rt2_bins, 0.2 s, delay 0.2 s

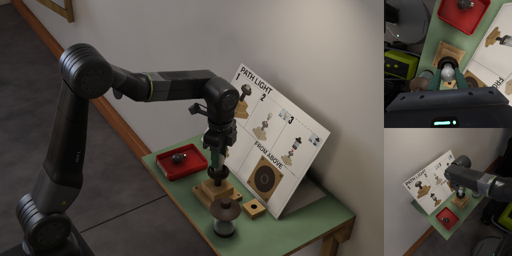R 556 -101 148, 0 0 -100, 91 42 0, 33. Camera -167 -991 1167, 45 64 -62, 82 -58 0

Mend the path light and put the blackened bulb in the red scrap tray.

0 128 128 128 128 128 66 198
